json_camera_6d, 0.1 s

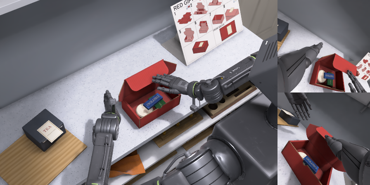R 117 9 1310, -38 40 83, -75 -66 -3, 24, tips 46 87 62, 22 120 81, 4 127 87, -15 120 84, -33 101 75. L -52 26 1199, 68 -34 65, 73 20 -66, 25, tips 46 -87 63, 23 -120 81, 4 -129 85, -15 -122 81, -33 -103 72. Base. Camera 2021, 1 -61 -79
{"right": {"position": [0.117, 0.009, 1.310], "rotation": [-0.540, 0.636, -0.552, -0.749, -0.662, -0.030], "gripper": 0.024, "thumb": [0.046, 0.087, 0.062], "index": [0.022, 0.120, 0.081], "middle": [0.004, 0.127, 0.087], "ring": [-0.015, 0.120, 0.084], "little": [-0.033, 0.101, 0.075]}, "left": {"position": [-0.052, 0.026, 1.199], "rotation": [-0.096, -0.920, -0.381, 0.727, 0.197, -0.658], "gripper": 0.025, "thumb": [0.046, -0.087, 0.063], "index": [0.023, -0.120, 0.081], "middle": [0.004, -0.129, 0.085], "ring": [-0.015, -0.122, 0.081], "little": [-0.033, -0.103, 0.072]}, "base": [0.000, 0.000, 0.000]}

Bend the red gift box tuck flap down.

{"right": {"position": [0.137, 0.011, 1.278], "rotation": [-0.533, 0.450, -0.716, -0.654, -0.756, 0.013], "gripper": 0.024, "thumb": [0.046, 0.087, 0.062], "index": [0.022, 0.120, 0.081], "middle": [0.003, 0.126, 0.089], "ring": [-0.016, 0.121, 0.082], "little": [-0.034, 0.102, 0.072]}, "left": {"position": [-0.051, 0.026, 1.199], "rotation": [-0.096, -0.920, -0.380, 0.728, 0.196, -0.657], "gripper": 0.025, "thumb": [0.046, -0.087, 0.062], "index": [0.023, -0.121, 0.081], "middle": [0.004, -0.129, 0.085], "ring": [-0.015, -0.122, 0.081], "little": [-0.034, -0.103, 0.072]}, "base": [0.000, 0.000, 0.000]}
